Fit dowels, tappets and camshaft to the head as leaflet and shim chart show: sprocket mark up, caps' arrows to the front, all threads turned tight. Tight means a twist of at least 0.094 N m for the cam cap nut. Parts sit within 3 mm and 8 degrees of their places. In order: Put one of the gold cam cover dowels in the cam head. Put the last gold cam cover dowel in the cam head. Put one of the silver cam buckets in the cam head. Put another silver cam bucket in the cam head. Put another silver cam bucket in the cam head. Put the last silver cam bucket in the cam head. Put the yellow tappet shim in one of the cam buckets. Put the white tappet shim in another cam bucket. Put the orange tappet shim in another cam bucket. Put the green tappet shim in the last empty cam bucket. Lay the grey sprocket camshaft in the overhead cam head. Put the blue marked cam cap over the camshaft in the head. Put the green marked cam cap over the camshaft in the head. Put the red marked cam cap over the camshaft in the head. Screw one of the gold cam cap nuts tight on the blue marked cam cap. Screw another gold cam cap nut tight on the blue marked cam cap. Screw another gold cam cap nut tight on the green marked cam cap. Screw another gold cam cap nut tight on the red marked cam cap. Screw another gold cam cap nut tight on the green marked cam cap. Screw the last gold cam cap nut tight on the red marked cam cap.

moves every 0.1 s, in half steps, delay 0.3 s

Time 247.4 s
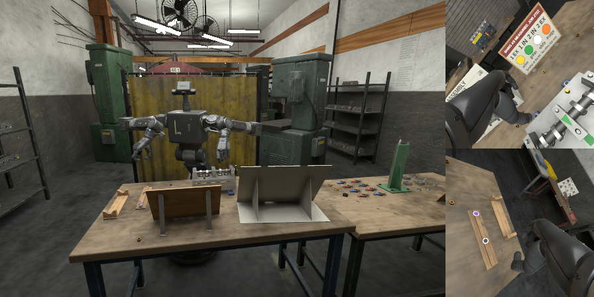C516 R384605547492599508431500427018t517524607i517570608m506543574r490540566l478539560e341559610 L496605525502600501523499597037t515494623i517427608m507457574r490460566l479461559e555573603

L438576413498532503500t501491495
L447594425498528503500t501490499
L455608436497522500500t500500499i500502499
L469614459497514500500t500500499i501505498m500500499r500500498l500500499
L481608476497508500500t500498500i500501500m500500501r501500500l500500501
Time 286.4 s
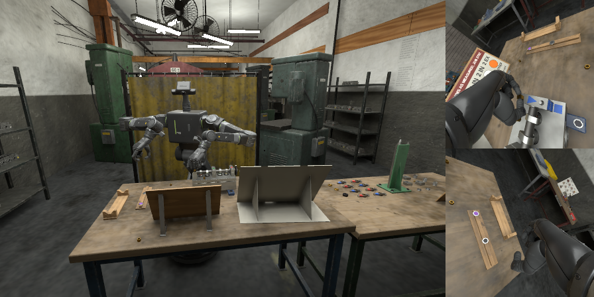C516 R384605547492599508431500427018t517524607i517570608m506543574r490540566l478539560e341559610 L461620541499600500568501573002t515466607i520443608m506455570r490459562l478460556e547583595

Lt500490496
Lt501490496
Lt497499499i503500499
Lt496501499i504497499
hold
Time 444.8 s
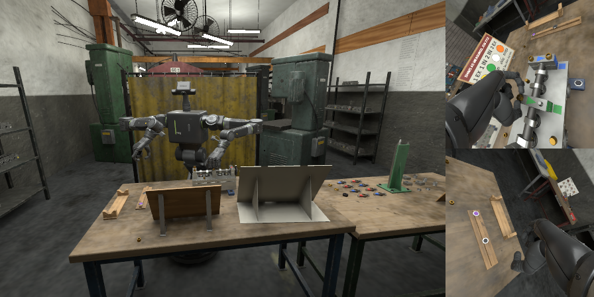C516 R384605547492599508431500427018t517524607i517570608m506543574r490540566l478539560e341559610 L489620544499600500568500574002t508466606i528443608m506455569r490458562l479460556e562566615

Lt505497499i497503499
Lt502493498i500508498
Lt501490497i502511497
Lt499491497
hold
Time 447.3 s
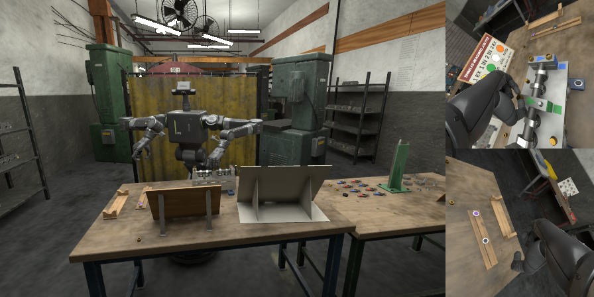C516 R384604547492599508431500427018t517524607i517570608m506543574r490540566l478539560e341559610 L489620544499600500568500573004t519468606i519442607m506455569r490458562l479460556e562566615

Li501509496
Lt498490496i502509496
Lt498490496
Lt498489496i502509496
Lt499489496i500509496
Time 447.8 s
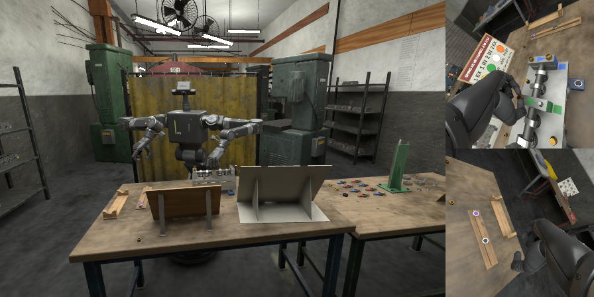C516 R384604547492599508431500427018t517524607i517570608m506543574r490540566l478539560e341559610 L489620544499600500568500573003t517467607i520442609m506455569r490458562l479460556e562566615

Li499509496
Lt498498500i501501500
Lt497500500i503499500
Lt497501499i504497499
Lt499501499i502496500
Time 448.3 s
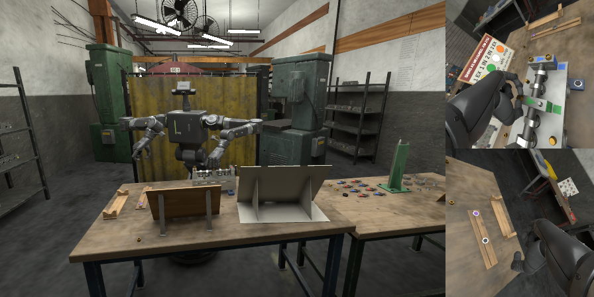C516 R384604547492599508431500427018t517524607i517570608m506543574r490540566l478539560e341559610 L489620544499600500568500573000t511465607i525445608m506455569r490458562l479460556e562566615

Lt504502499i497495500
Lt508503500i492496500
Lt511503500i491497500
Lt508500500i494500500
Lt504496499i498504499
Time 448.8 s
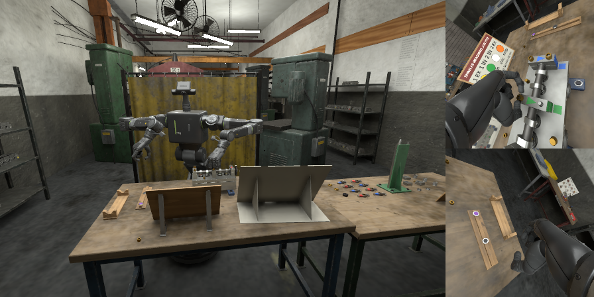C516 R384605547492599508431500427018t517524607i517570608m506543574r490540566l478539560e341559610 L489620544499600500568500573004t510467606i526440608m506455569r490458562l479460556e562566615

L499498502t501492498i501509498
Lt500490497i501510497
Lt498491497
Li502509496
Lt497491496
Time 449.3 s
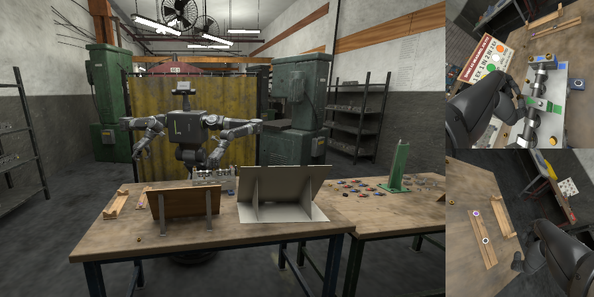C516 R384604547492599508431500427018t517524607i517570608m506543574r490540566l478539560e341559610 L489620544499600500568500573004t519467607i519442608m506455569r490458562l479460556e562566615

hold
Lt498490495i502509495
Lt498489496
Li501509496
Lt499489496i500509496
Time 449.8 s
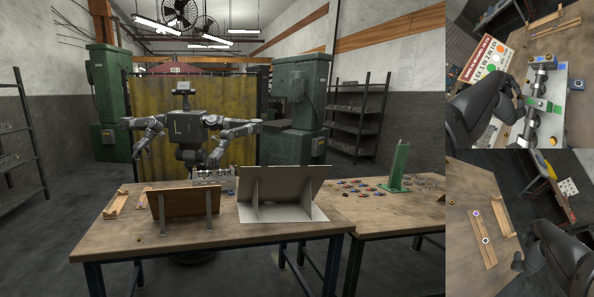C516 R384604547492599508431500427018t517524607i517570608m506543574r490540566l478539560e341559610 L489620544499600500568500573003t516467607i520442609m506455569r490458562l479460556e562566615

Li499509496
Lt497499499i502500499
Lt497501499i504497500
hold
Lt502502499i500496500
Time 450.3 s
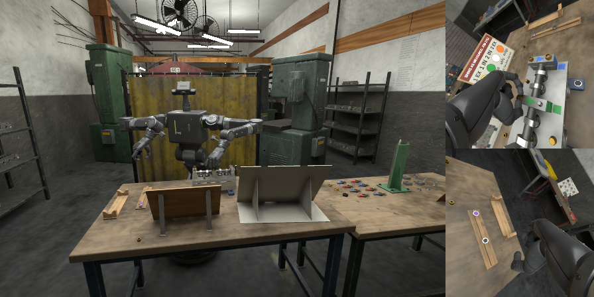C516 R384604547492599508431500427018t517524607i517570608m506543574r490540566l478539560e341559610 L489620544499600500568500573000t510465607i525445608m506455569r490458562l479460556e562566615

Lt507503500i494496500
Lt510503500i491496500
Lt509501500i492498500
Lt505498499i496502499
Lt502494498i500507498
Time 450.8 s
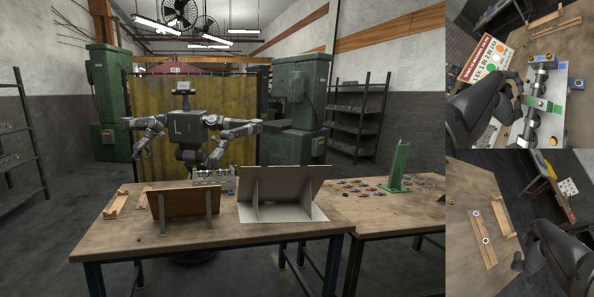C516 R384605547492599508431500427018t517524607i517570608m506543574r490540566l478539560e341559610 L489620544499600500568500574005t513468606i524439608m506455569r490458562l479460556e562566615

Lt500491497i501511497
Lt498491497i501509497
hold
hold
Lt498491497i502509496
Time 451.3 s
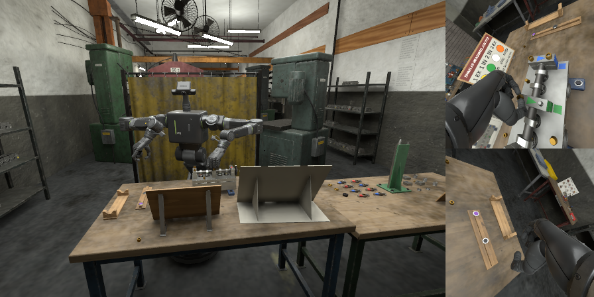C516 R384604547492599508431500427018t517524607i517570608m506543574r490540566l478539560e341559610 L489620544499600500568500573004t519467606i518442608m506455569r490458562l479460556e562566615

Li503509496
Lt497490496
Lt497489496i502510496
hold
hold
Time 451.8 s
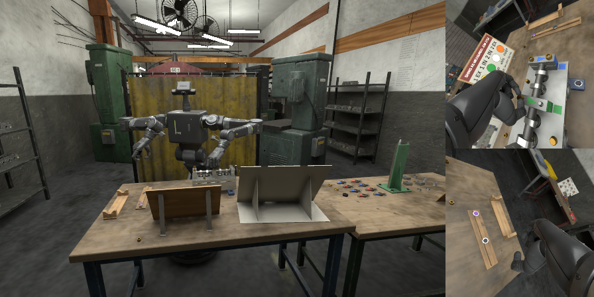C516 R384604547492599508431500427018t517524607i517570608m506543574r490540566l478539560e341559610 L489620544499600500568500574003t516467607i521442609m506455569r490458562l479460556e562566615

Lt499498499i503501499
Lt497501499i504498499
Lt496501499i504497499
Lt499501500i501496500
Lt505502500i496496500
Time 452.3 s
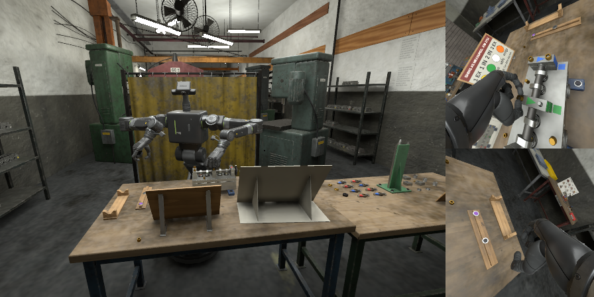C516 R384604547492599508431500427018t517524607i517570608m506543574r490540566l478539560e341559610 L489620544499600500568500573000t510465607i525445608m506455569r490458562l479460556e562566615

Lt510503500i492496500
Lt510502500i491497500
Lt507500500i495501500
Lt503496499i499506499
Lt501492498i501510498
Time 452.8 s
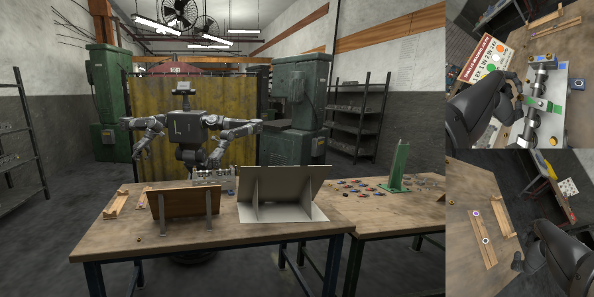C516 R384604547492599508431500427018t517524607i517570608m506543574r490540566l478539560e341559610 L489620544500600500568500574006t515468606i522439608m506455569r490458562l479460556e562566615

Lt500490497i501510497
Lt498491497
Li502508496
Lt498491496
Lt498491496i503509495
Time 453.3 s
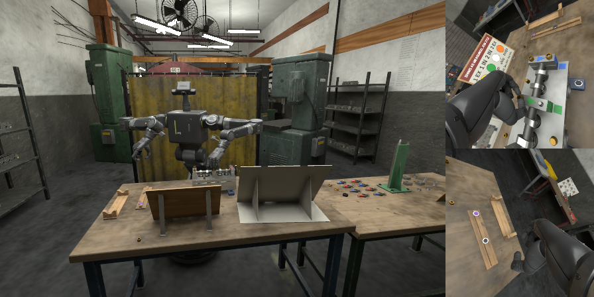C516 R384604547492599508431500427018t517524607i517570608m506543574r490540566l478539560e341559610 L489620544499600500568500573003t519467607i518442608m506455569r490458562l479460556e562566615

Lt498490496
Lt498490496
Lt499489496i501510495
Lt499489496
hold
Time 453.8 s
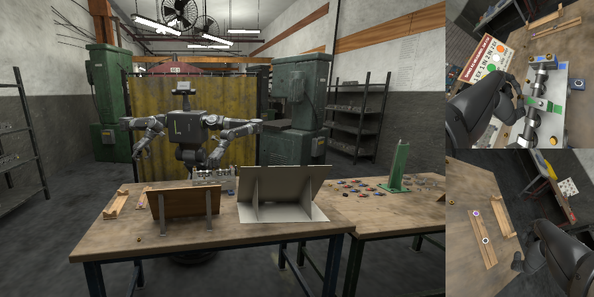C516 R384604547492599508431500427018t517524607i517570608m506543574r490540566l478539560e341559610 L489620544499600500568500574002t515466607i522442609m506455569r490458562l479460556e562566615

Lt497500500i501499500
Lt496502499i502496500
Lt498502499
Lt503502499i499495500
Lt508503500i493496500
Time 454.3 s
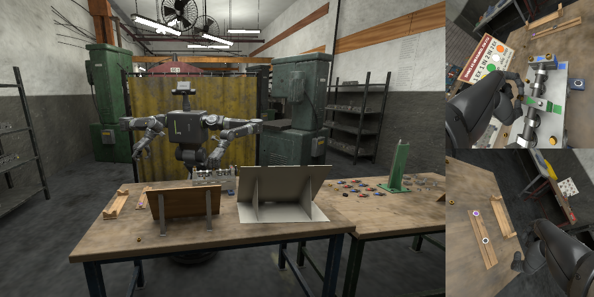C516 R384604547492599508431500427018t517524607i517570608m506543574r490540566l478539560e341559610 L489620544499600500568500574000t509465607i527445608m506455569r490458562l479460556e562566615

Lt510503500i490497500
Lt508501500i493499500
Lt504497499i497503499
Lt502493499i501508498
Lt501490498i502511497
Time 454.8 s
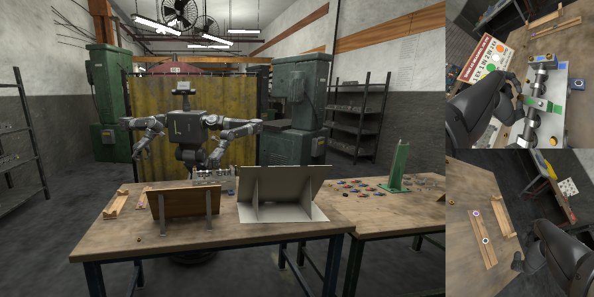C516 R384604547492599508431500427018t517524607i517570608m506543574r490540566l478539560e341559610 L489620544499600500568500573007t516469606i519438608m506455569r490458562l479460556e562566615

Lt499491497
hold
Lt498491496i501508496
Lt498491496i502509495
Lt497490496
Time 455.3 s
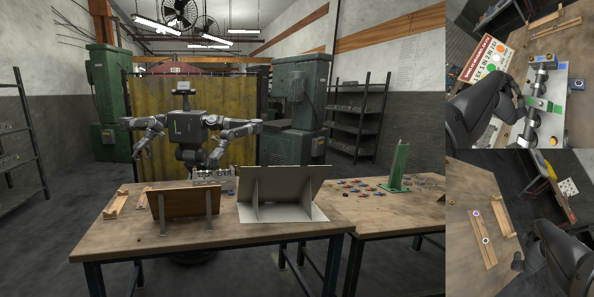C516 R384604547492599508431500427018t517524607i517570608m506543574r490540566l478539560e341559610 L489620544499600500568500574003t518467607i519442609m506455569r490458562l479460556e562566615

Li502509495
Lt498490496
Li501509496
Lt499489496
Lt496498500i503501500
Lt494500500i503497500
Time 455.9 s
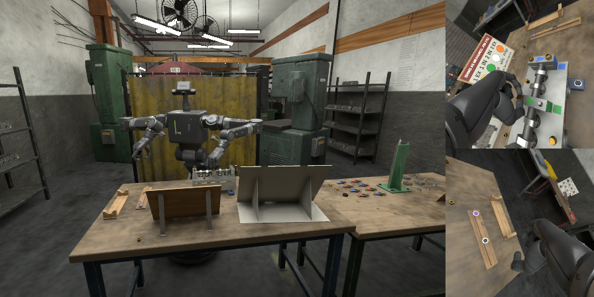C516 R384604547492599508431500427018t517524607i517570608m506543574r490540566l478539560e341559610 L489620544499600500568500573001t514466607i523444608m506455569r490458562l479460556e562566615

hold
L497500500t500502499i500496500
Lt506503499i495496500
Lt510503500i491496500
Lt510502500i492497500
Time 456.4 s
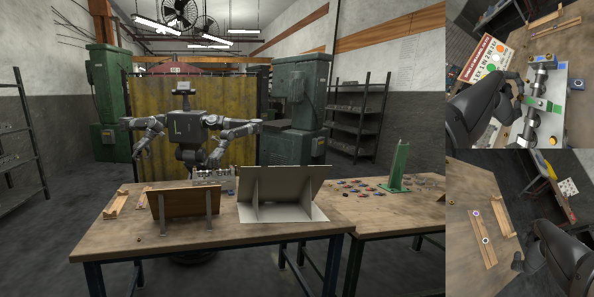C516 R384605547492599508431500427018t517524607i517570608m506543574r490540566l478539560e341559610 L489620544499600500568500574002t507466607i528443608m506455569r490458562l479460556e562566615

Lt506499499i495501499
Lt502495498i499507498
Lt500491497i501510497
Lt499491497i502510497
Lt499491497
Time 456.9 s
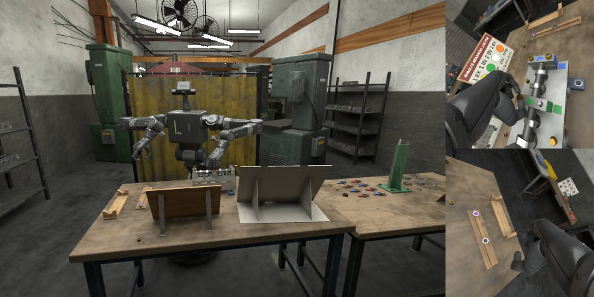C516 R384604547492599508431500427018t517524607i517570608m506543574r490540566l478539560e341559610 L489620544499600500568500573006t519468606i518439608m506455569r490458562l479460556e562566615

Lt498491497
hold
Lt497490496i502509495
hold
Lt498490496i502510496
Lt499489496
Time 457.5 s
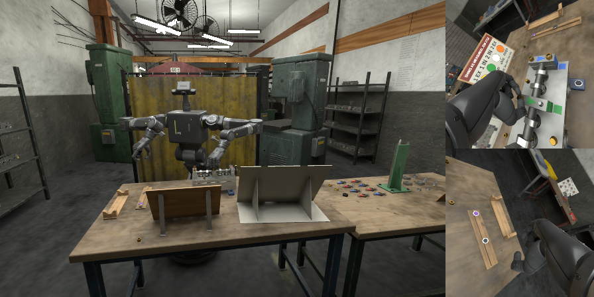C516 R384604547492599508431500427018t517524607i517570608m506543574r490540566l478539560e341559610 L489620544499600500568500574003t517467607i519442609m506455569r490458562l479460556e562566615

Li500509496
Lt497497499i503501499
Lt496500499i504499499
Lt495501499i504497499
Lt498501499i501496500
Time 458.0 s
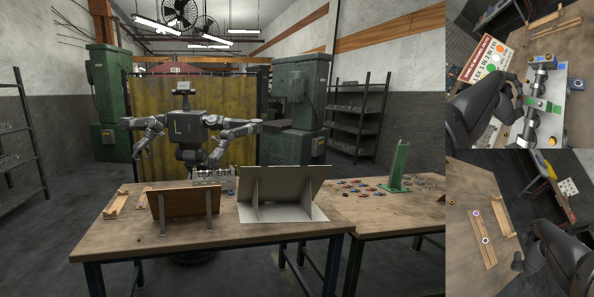C516 R384604547492599508431500427018t517524607i517570608m506543574r490540566l478539560e341559610 L489620544499600500568500574001t512466607i524445609m506455569r490458562l479460556e562566615

Lt504502499i497496500
Lt509502500i493496500
Lt510502500i491497500
Lt508500500i494500500
Lt504497499i498504499
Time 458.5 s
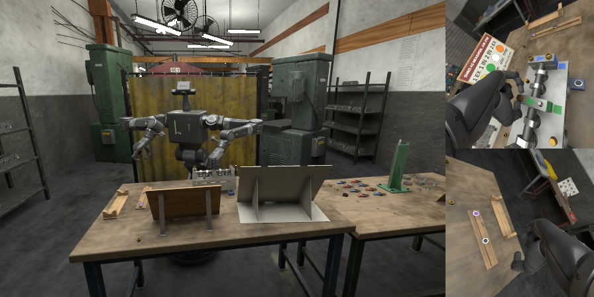C516 R384605547492599508431500427018t517524607i517570608m506543574r490540566l478539560e341559610 L489620544499600500568500573005t510467606i526440608m506455569r490458562l479460556e562566615

Lt501493498i500509498
Lt500490497i501510497
Lt498491497
Li502508496
Lt498491496
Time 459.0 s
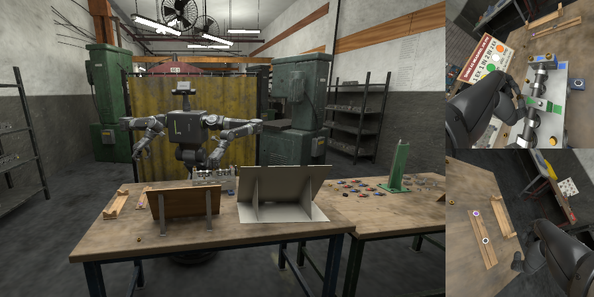C516 R384604547492599508431500427018t517524607i517570608m506543574r490540566l478539560e341559610 L489620544499600500568500573004t519467606i518442608m506455569r490458562l479460556e562566615

Lt498491496i503509496
Lt497490496
hold
Lt498489496i500509495
hold
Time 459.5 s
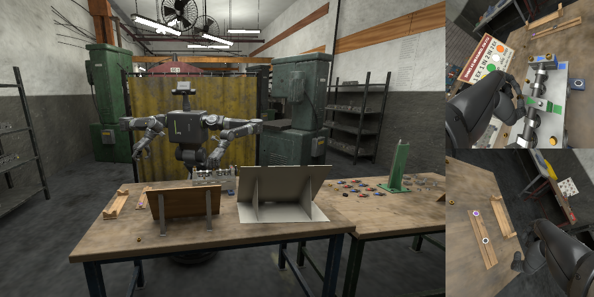C516 R384604547492599508431500427018t517524607i517570608m506543574r490540566l478539560e341559610 L489620544499600500568500573002t516466607i522443609m506455569r490458562l479460556e562566615

Lt500489496i499509496
Lt496499499i502500499
Lt495500499i504497500
Lt496501499
Lt501502499i499496500
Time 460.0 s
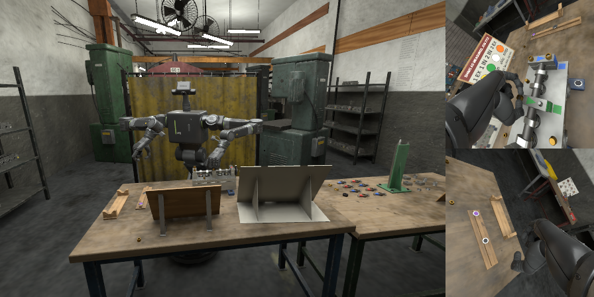C516 R384604547492599508431500427018t517524607i517570608m506543574r490540566l478539560e341559610 L489620544499600500568500574000t511465607i525445608m506455569r490458562l479460556e562566615

Lt507502500i494496500
Lt510502500i491496500
Lt509501500i493498500
Lt505498499i496502499
Lt502494498i500507498
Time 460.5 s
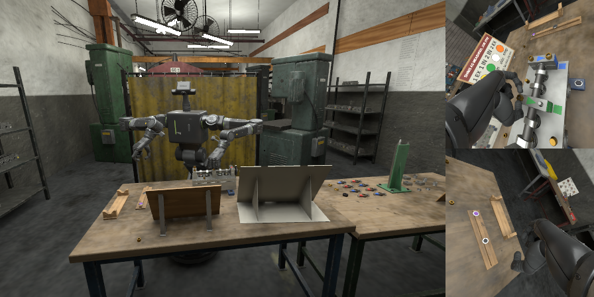C516 R384605547492599508431500427018t517524607i517570608m506543574r490540566l478539560e341559610 L489620544499600500568500573006t514468607i522439608m506455569r490458562l479460556e562566615

Lt500491497i501511497
Lt499491497
hold
Lt499491496i502508496
Lt498491496
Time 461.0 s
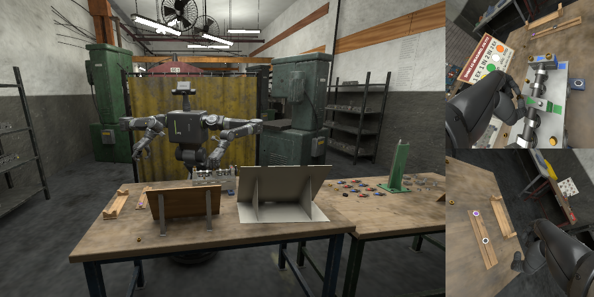C516 R384604547492599508431500427018t517524607i517570608m506543574r490540566l478539560e341559610 L489620544499600500568500573004t518467607i518442608m506455569r490458562l479460556e562566615

Lt498490496i503509496
Lt498490496
Lt498489496
Li500509495
hold
Lt497498499i503502499
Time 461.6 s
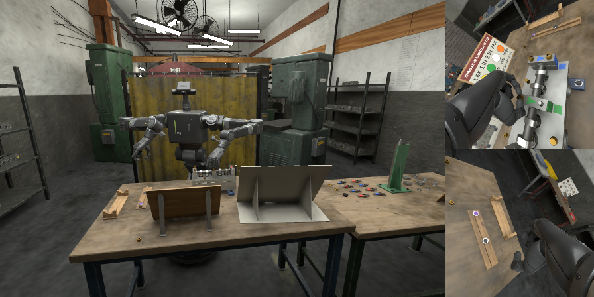C516 R384604547492599508431500427018t517524607i517570608m506543574r490540566l478539560e341559610 L489620544499600500568500573002t514466607i522443609m506455569r490458562l479460556e562566615

Lt495500499i504499499
Lt495501499i504497500
Lt499501499i501496500
Lt505502500i496495500
Lt509502500i492496500
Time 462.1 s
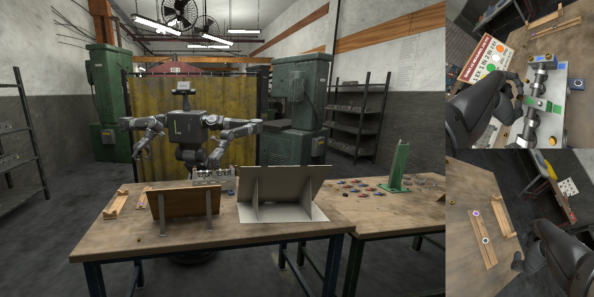C516 R384604547492599508431500427018t517524607i517570608m506543574r490540566l478539560e341559610 L489620544499600500568500574001t510466607i526445608m506455569r490458562l479460556e562566615

Lt510502500i491497500
Lt507500500i495501500
Lt503496499i498506499
Lt501492497i501510497
Lt500490497i501510497
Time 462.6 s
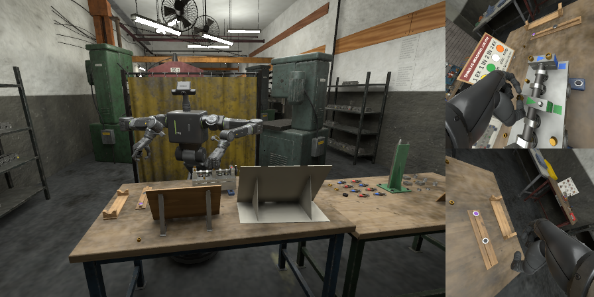C516 R384604547492599508431500427018t517524607i517570608m506543574r490540566l478539560e341559610 L489620544499600500568500573007t517469606i519438608m506455569r490458562l479460556e562566615

Lt499491497i502508497
Lt498491497
Li502508496
Lt498491496i502509496
Lt497490496
Li502510495
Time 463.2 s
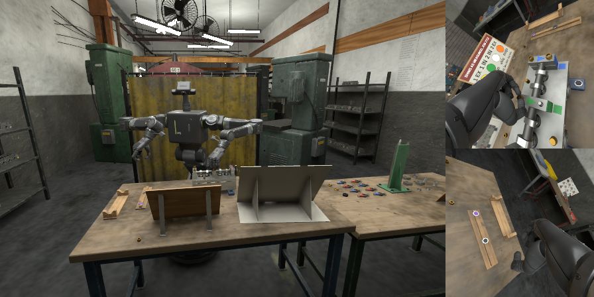C516 R384604547492599508431500427018t517524607i517570608m506543574r490540566l478539560e341559610 L489620544499600500568500574003t518467607i519442609m506455569r490458562l479460556e562566615

Lt498489496
hold
Li498508496
Lt500494497i499504497
Lt497498499i502500499
